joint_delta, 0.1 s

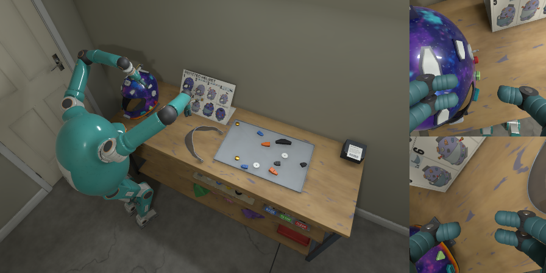R joints 126 55 -126 85 -36 41 -40, 585 -136 1002, 20 39 -90, -40 -81 -44, 36, tips 0 -27 130, 12 26 131, -12 26 131. L joints 119 62 -75 111 -85 91 -18, 473 130 1143, 38 6 -92, -3 -100 -7, 42, tips 0 30 129, 12 -29 131, -12 -29 130. Torso joints 469. Base. Camera -136 -1096 2211, 42 46 -79, 70 -72 -5

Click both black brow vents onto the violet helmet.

R499500500499500500499501t500500500i500500500m500500500 L500500500499500500500501t500500500i500500500m500500500 B503488500
